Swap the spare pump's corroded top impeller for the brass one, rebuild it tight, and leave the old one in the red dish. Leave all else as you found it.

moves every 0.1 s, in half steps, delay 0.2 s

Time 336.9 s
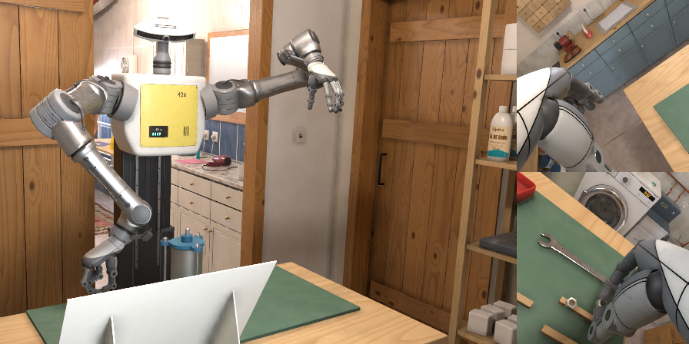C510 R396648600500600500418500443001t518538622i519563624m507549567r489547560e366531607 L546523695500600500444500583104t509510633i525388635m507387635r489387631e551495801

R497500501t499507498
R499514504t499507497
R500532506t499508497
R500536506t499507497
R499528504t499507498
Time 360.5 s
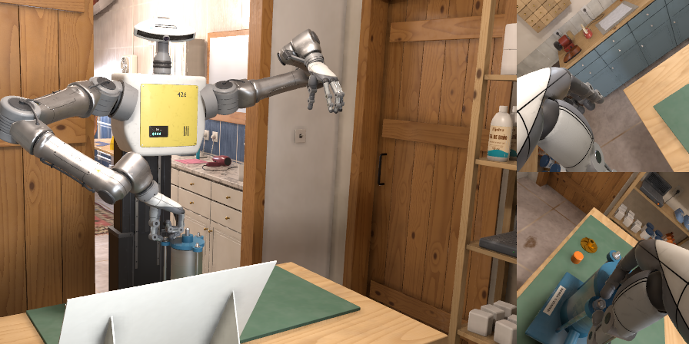C510 R437615618500600500583500556008t517533622i518568624m507547580r489544571e338536612 L546523694500600500444500583104t509510633i525388635m507387635r489387631e551495801

Rt501505500i501495500
Rt500501500i500499500
Rt500503499i500497498r500500499
Rt501507497i501494496m500500497r500500497
Rt501509497i502491496
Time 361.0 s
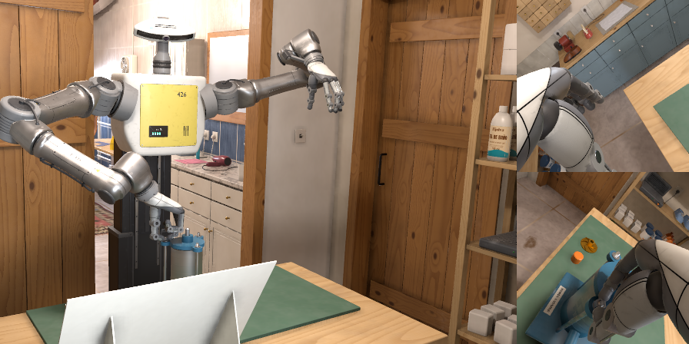C510 R437615618500600500583500556002t517537623i519564624m507547580r489544571e338536612 L546523695500600500444500583104t509510633i525388635m507387635r489387631e551495801

R499498502500490500500t501509497m500500496r500500497
R499498502500468500500t500508498i501492497m500500497r500500497
R499498502500438500500t501508497m500500497r500500497
R499498502500410500500t501508497m500500497r500500497
R501498503499392502500t500508497m500500497r500501497
R501498504499384502500
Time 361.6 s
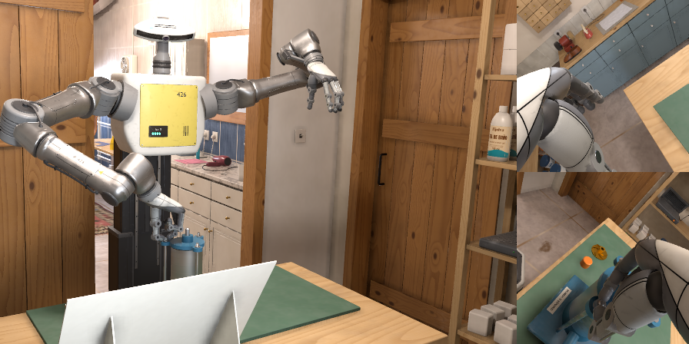C510 R437615618501600500568500573000t518539622i519563624m507547575r489544566e343538611 L546523695500600500444500583104t509510633i525388635m507387635r489387631e551495801

R501498504499384502500t500507498m500500497r500501497
R499498504499384502500
R499498504497384501500
R497498503497382503500t500507497m500501498r500501498e599472503
R497498503497382503500
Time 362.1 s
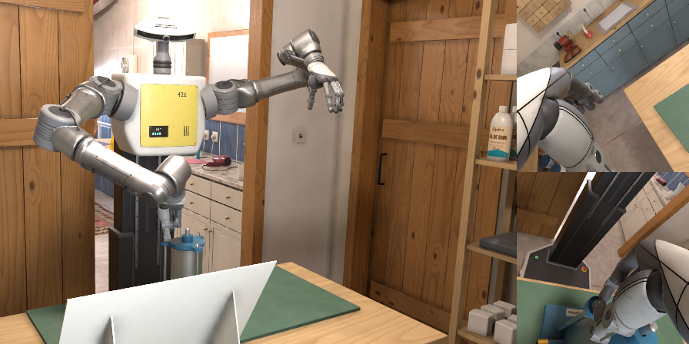C510 R437615619502600501474500597000t518539622i519563624m507547570r489545562e368539608 L546523694500600500444500583104t509510633i525388635m507387635r489387631e551495801

R497498501497384503500t500507497r500502499
R496498501497384501500t500507498m500501499
R496498501497382501500
R496498501497384501500
R496498499497384501500t500507498i502491496
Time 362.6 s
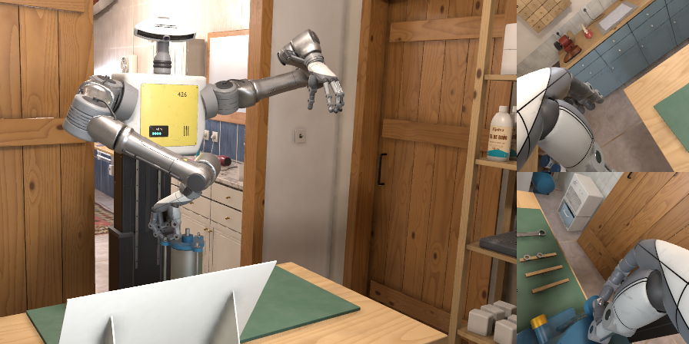C510 R437615619501600501407501536000t518539621i519564624m507548568r489546560e386531609 L547523695500600500444500583104t509510633i525388635m507387635r489387631e551495801

R496498499497384501500t500507498
R496498499498384499500t500507498e496444499
R497498497498384499500t500507497
R497498497500384500500t500507497
R499498497500384500500t500508497
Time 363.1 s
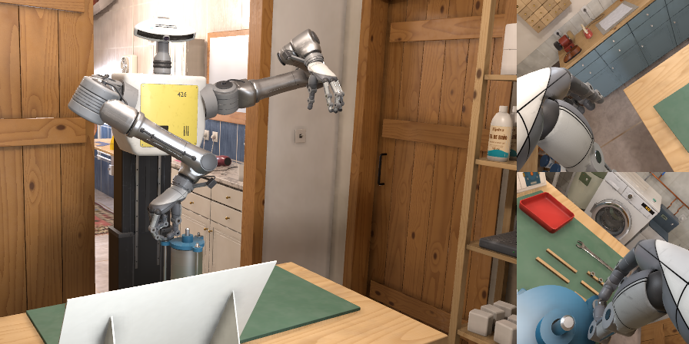C510 R436615619500600500429501429001t518539622i519563624m507549568r489547560e389519609 L546523695500600500444500583104t509510633i525388635m507387635r489387631e551495801

R499498497500384500500t500508497
R498498499498384499500t500508497e431450497
R498498499501386498500t500508498e429448502
R498498499501386498500t500509498i501493497
R498498499503386499500t500508498e413472505
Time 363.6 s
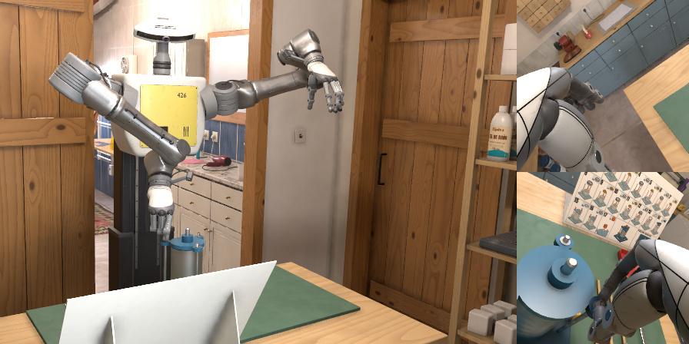C510 R436615618499600500527500404001t518538622i519562623m507549568r489547560e376506608 L546523695500600500444500583104t509510633i525388635m507387635r489387631e551496801

R498498499501406498500t501509497e420492504
R498498499501450496500
R498500499
R498500499503500499500
hold
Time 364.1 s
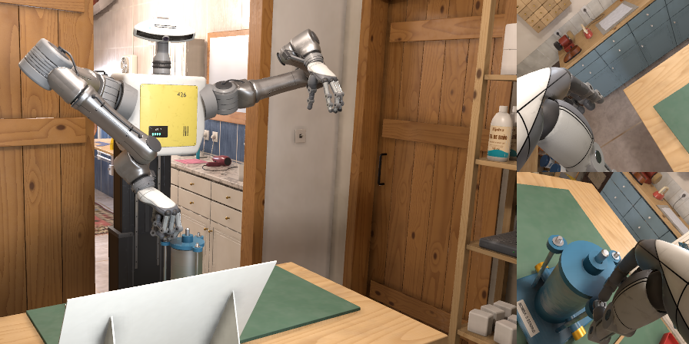C510 R436615618500600499590500457001t518539622i519563623m507549568r489547560e359499609 L546523695500600500444500583104t509510633i525388635m507387635r489387631e551495801

hold
R497500501500516500500t500505499i500496498
R497500501500536500500t500501500i500499500
R499500502500566500500t500499500i500501500
R499500502500592500500
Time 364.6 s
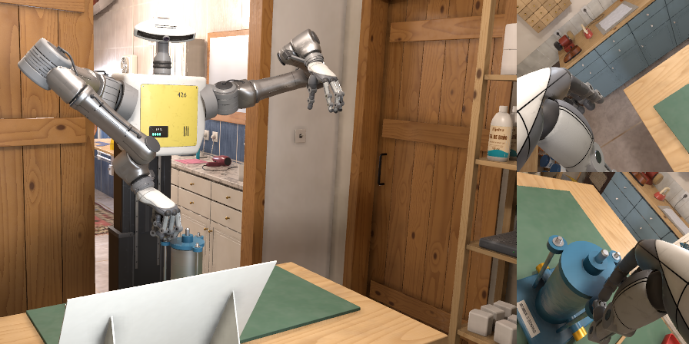C510 R436615618500600500589500453001t518538622i519563623m507549568r489547560e358500609 L546523695500600500444500583104t509510633i525388635m507387635r489387631e551495801

R497500503500606500500t500499500i500501500e561558490
R498500506500610500500i500501500
R500500506497610501500t500498499i500503499
R501500504499610504500t500498499i500503500
R501498504499608502500i500502500
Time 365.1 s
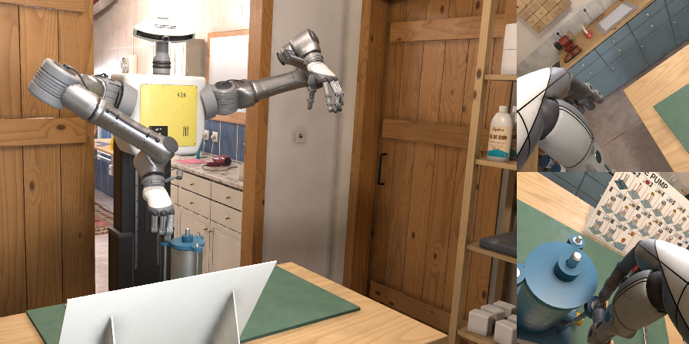C510 R436615618501600501529501404005t517535623i519565624m507549568r489547560e367513607 L546523695500600500444500583104t509510633i525388635m507387635r489387631e551495801

R499498504499608502500m500499505r500498504
R498498506499608502500i499500500m500498508r500499505e562534511
R499498504501608503500m500499509r500499506e560504511
R501498503501608503500i499501500m500500507r500499506e554494510
R502496501500610500500m500500502r500499505e533500508 Le504502495
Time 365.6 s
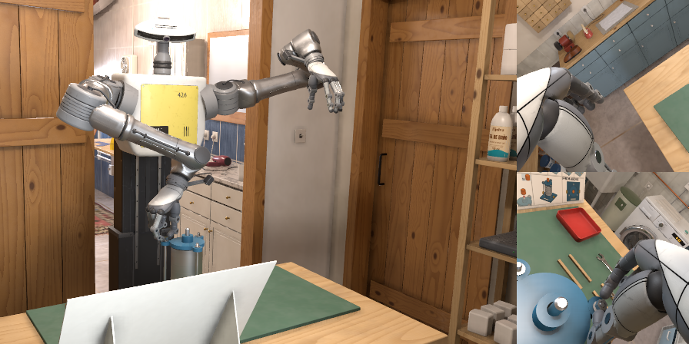C510 R436615619501600500437501422008t517533622i519567624m507547572r489546563e383526608 L546523695500600500444500583104t509510633i525388635m507387635r489387631e551495801

R502496501500610500500m499500502r500498504
R500498500500610500500t500500501m499500502
R499504496500610500500
R500508494502610501500
R501506496503610499500m500500501
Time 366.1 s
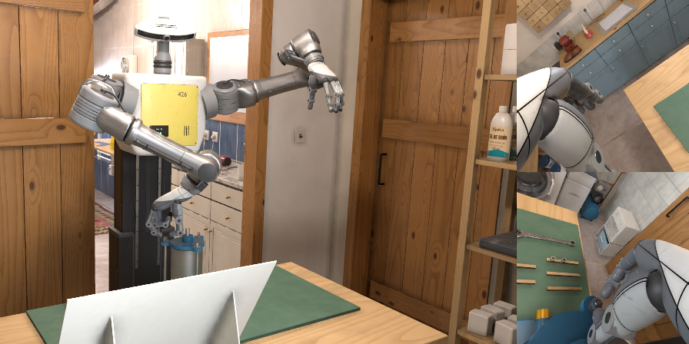C510 R436614620501600499400501509006t517535621i518568624m507547579r489544571e388528609 L546523695500600500444500583104t509510633i525388635m507387635r489387631e551495801

R501504498501610498500e444530495
R496500499501610498500i500499500
R496498501501610498500
R496498499501610496500r500500501
R497498497499610496500
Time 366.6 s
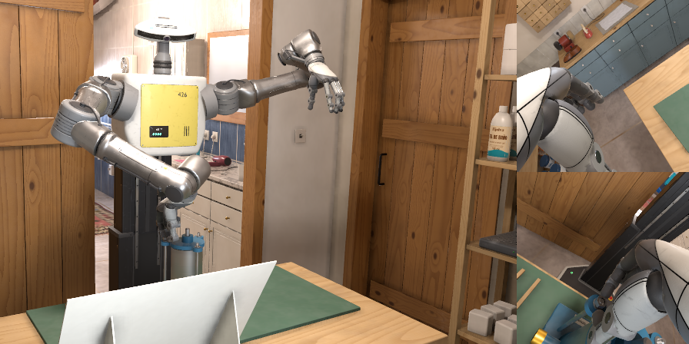C510 R437615619499600499452500588008t517534623i518569624m507547580r489543571e375537608 L547523694500600500444500583104t509510633i525388635m507387635r489387631e551495801

R497500497499610497500
R497500497501610498500
R496498499501610496500
R496496499499602496500
R497496501499566496500
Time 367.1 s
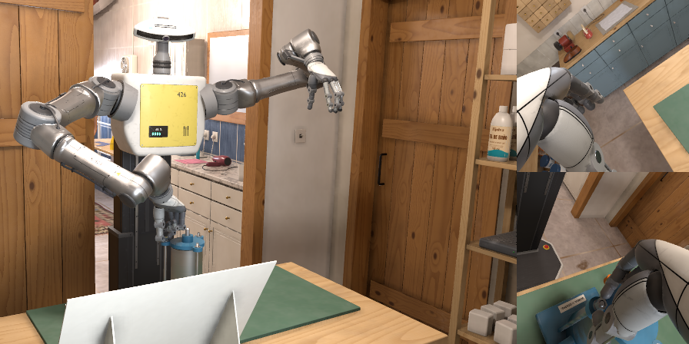C510 R437616618498600499546501589008t517534623i518568624m507546580r489543572e350538609 L546523694500600500444500583104t509510633i525388635m507387635r489387631e551495801

hold
hold
R500498500501500498500
R500498500
Rt500502500i500498500
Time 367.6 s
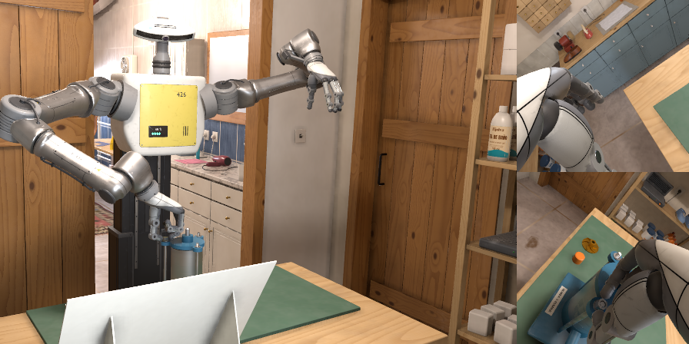C510 R437615618500600500582500557008t517534623i518568624m507546580r489543572e339535612 L546523695500600500444500583104t509510633i525388635m507387635r489387631e551495801

Rt501506500i501495500
hold
Rt501506500i501494500
R500498500t500500499i500495500
Rt500504498i500497498r500500499
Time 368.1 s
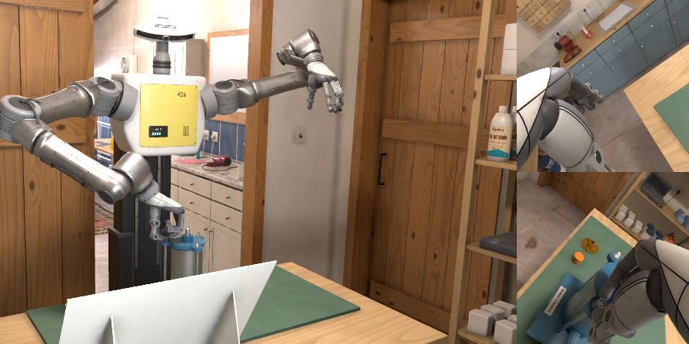C510 R437615618500600500582500557002t517537623i519565624m506547580r489543572e339535612 L546523695500600500444500583104t509510633i525388635m507387635r489387631e551495801

Rt501508497i501494496m500500497r500500497
Rt501510497i501493496
R497498501500496500500t501507498i501496498m500500496r500500497
R499498502500478500500t500505499i500497499m500500497r500500497
R499498502500452500500t500504499m500500497r500500497
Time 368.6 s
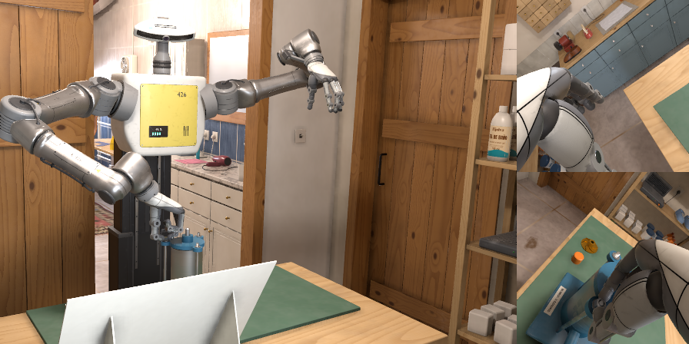C510 R437615618500600500582500557000t518538622i519563623m507547578r489543569e339535612 L546523694500600500444500583104t509510633i525388635m507387635r489387631e551495801

R501498503500422500500t500505498m500500497r500500497
R501500503500398500500t500506498i501494497m500500497r500500497
R501500503500386500500t500506498i501493497m500500497r500501497
R501498504499382502500t500507498i501492496m500500497r500501497
R501498504497382503500t500507497m500500497
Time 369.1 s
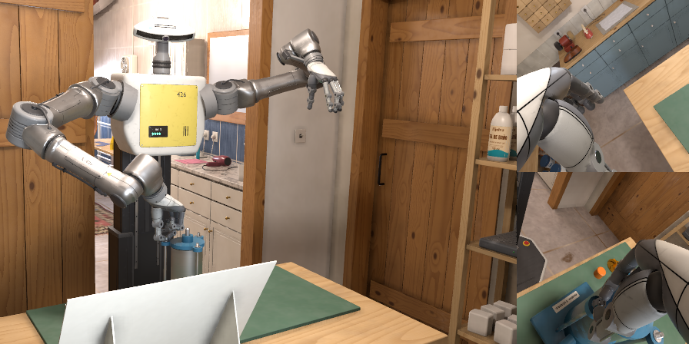C510 R437615618501600500544499590000t518539622i518564624m507547573r489543565e350539610 L546523695500600500444500583104t509510633i525388635m507387635r489387631e551495801

R499498504497382503500t500508497i502490495m500501498r500501498
R497498503499384502500t500508497m500501498
R497498503499384502500t500508498i502491496r500501499
R497498501497384503500t500508498m500501499r500502499
R496498501497382503500t500508497m500501499
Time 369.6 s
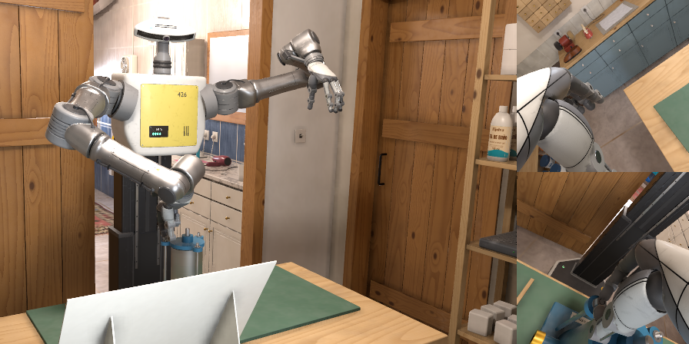C510 R437615619502600501444500583000t518540622i519564623m507548569r489545561e376537608 L546523695500600500444500583104t509510633i525388635m507387635r489387631e551495801

R496498501497382501500t500507497
R496498499497382501500t500507498i501490496
R496498499497384501500t500507498
R496498499497384501500t500507498
R497498497497382501500t500507497e504446499
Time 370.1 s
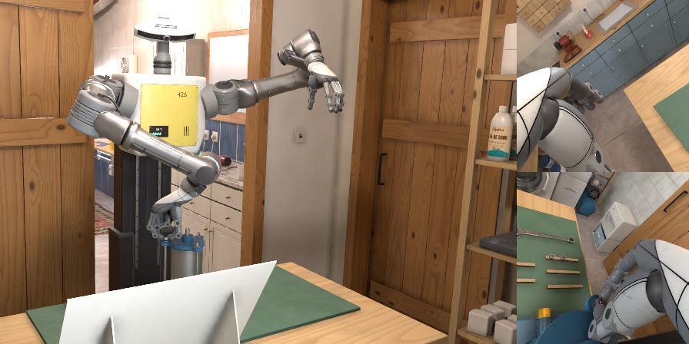C510 R437615619501600501400501503000t518540622i519565624m507549568r489547560e388529609 L547523695500600500444500583104t509510633i525388635m507387635r489387631e551495801

R497498497497382501500t500507497
R497498497500384500500t500507497
R497498497500384500500t500508497
R497498497500384500500t500508497
R497498497500386500500t500509497e436446496
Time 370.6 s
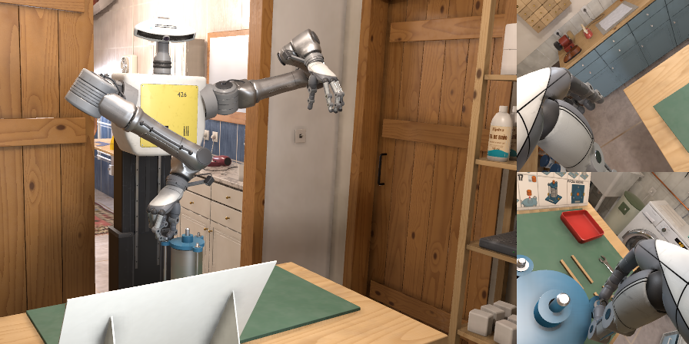C510 R436615619500600500457500410001t518539622i519563624m507549568r489547560e387515608 L547523695500600500444500583104t509510633i525388635m507387635r489387631e551495801

R497498497501386498500t500509497
R499498497501384498500t500510497e427446504
R499498497501384498500t500510497i501493497e423456507
R497498497501392498500t500510497e423478507
R497498497501432498500t500510497
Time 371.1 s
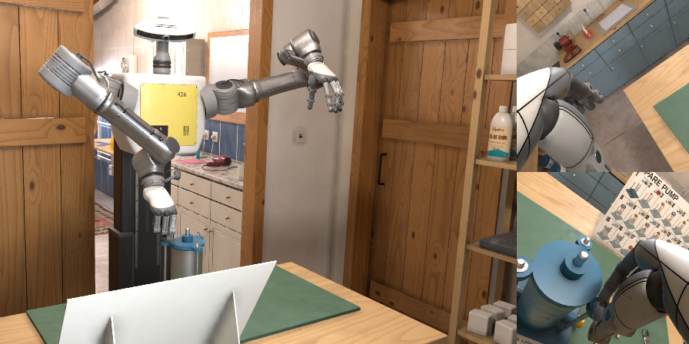C510 R436615618499600500557500418001t518538622i519562623m507549568r489547560e370502608 L546523695500600500444500583104t509510633i525388635m507387635r489387631e551495801

R497498497501474496500t500510497
Rt500509497
Rt500510497
R499498497502506501500t500507497i501495497
R499498497502518501500t500502499i500498499
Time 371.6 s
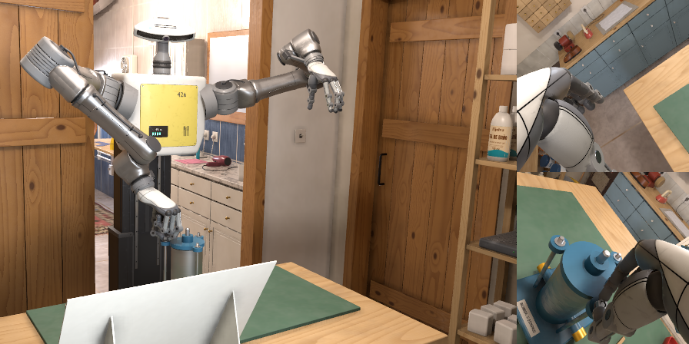C510 R436615618500600499591500458001t518538623i519562623m507549568r489547560e360498609 L546523695500600500444500583104t509510633i525388635m507387635r489387631e551495801

R499500497500536500500t500499500i500501500
R498500499501568498500
R497500501501594498500
R497500503500606500500t500500499i500501500e561556490
R498500506499610502500t500498500i500503500
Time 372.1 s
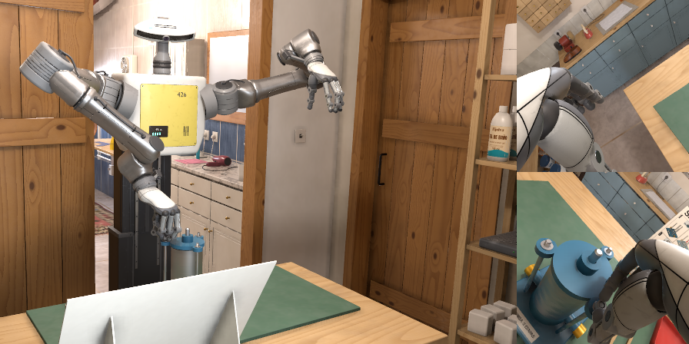C510 R436615618500600500582500442003t517536623i519563623m507549568r489547560e360503608 L546523695500600500444500583104t509510633i525388635m507387635r489387631e551495801

R502500505499610502500i500504500
R502502505499610502500t500498500
R498500506499610502500t500499500
R496500505499610502500i499500500m500499505r500498504
R496498505499610502500t500501500m500499506r500497507e555546511
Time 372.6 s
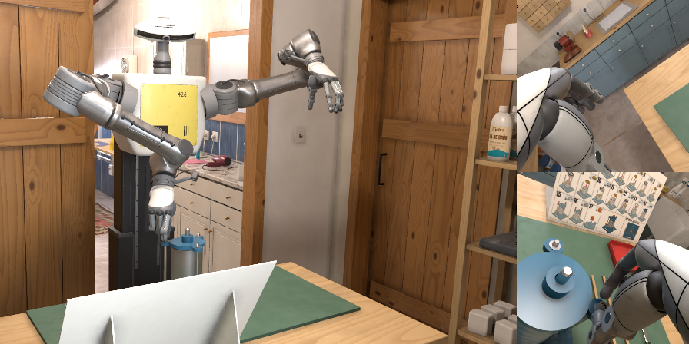C510 R436615618501600500491501400008t517533623i519567624m507549568r489547560e376517607 L547523695500600500444500583104t509510633i525388635m507387635r489387631e551495801

R498498506501610503500m500500506r500497507e554518510
R501496504502610501500m500500507r500499506e547502510
R501496503500610500500m500500502r500499504
R499498502500610500500m500500502r500500503e511516504
R497502501502610501500m500500502e497518501
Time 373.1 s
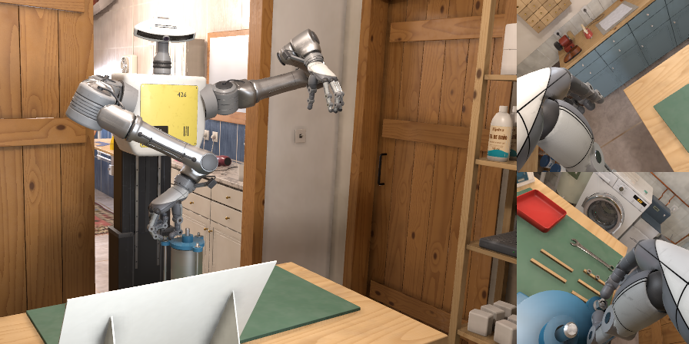C510 R436615619501600500412501452008t517533623i518568624m507548575r489544568e389525609 L546523695500600500444500583104t509510633i525388635m507387635r489387631e551495801

R500502494500612500500t500498500m500499504r500500501
R502506494502612501500
R501504496503610499500m500500502
R498504499503610499500
R496500501501610498500
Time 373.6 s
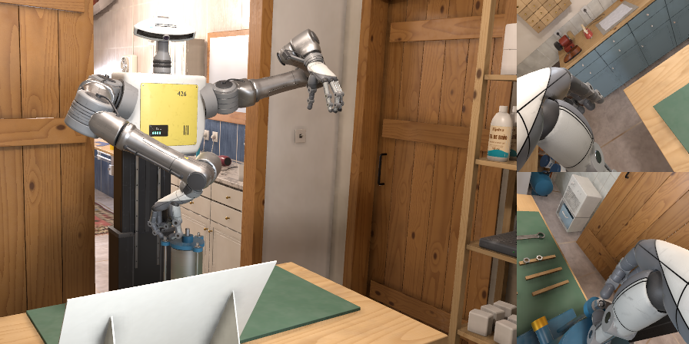C510 R437615619500600499411500546007t517534622i518568624m507547579r489543571e386531609 L546523695500600500444500583104t509510633i525388635m507387635r489387631e551495801

R496498501501610498500
R496498499501610498500
R496500499501612498500
R497500497501610498500
R496498499501610496500
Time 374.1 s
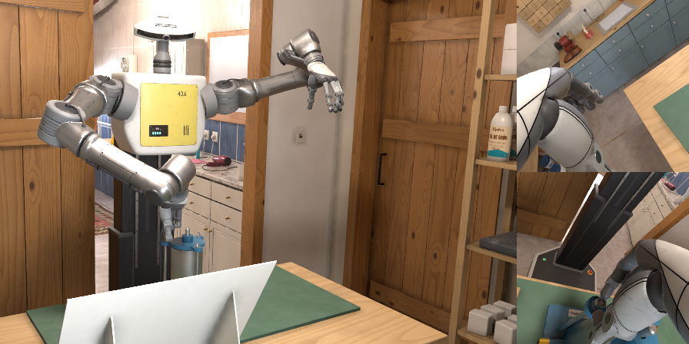C510 R437615618499600499489501599008t517533622i518568624m507547580r489543571e366537608 L546523695500600500444500583104t509510633i525388635m507387635r489387631e550495801

R496498499501612496500
R496498501501604496500
R497496503501566496500
R499498504501526496500
hold
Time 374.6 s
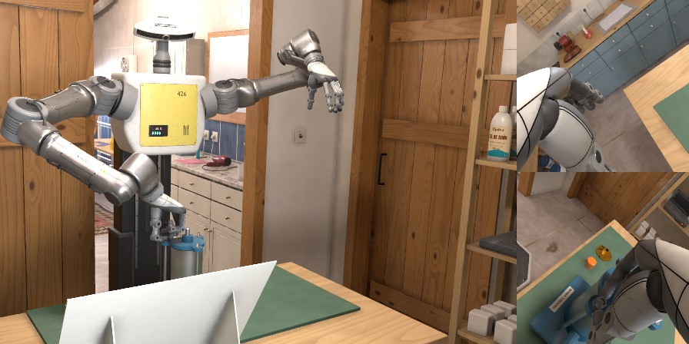C510 R437615618499600499575501566008t517533622i518568624m507547580r489543571e342535611 L546523695500600500444500583104t509510633i525388635m507387635r489387631e551495801

R500500500501502498500
hold
Rt500502500i500498500
R497498501t501505500i501495500
Rt501505500
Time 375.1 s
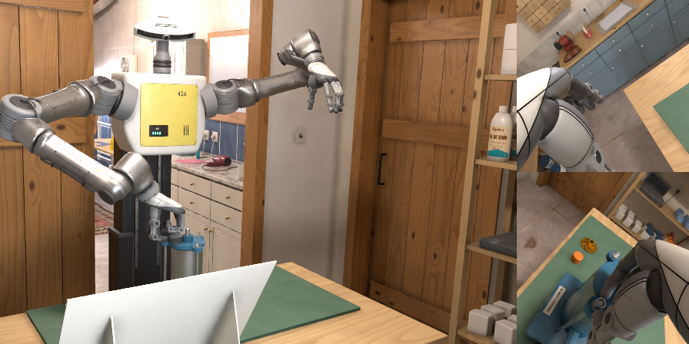C510 R437615618500600500583500556008t517533622i518568624m507547580r489543571e339535612 L547523694500600500444500583104t509510633i525388635m507387635r489387631e551495801

Rt501505500i501495500
Rt500501500i500499500
Rt500504498i500496498m500500499r500500499
Rt501507497i501494496m500500497r500500497
Rt501509497i501492496m500500496
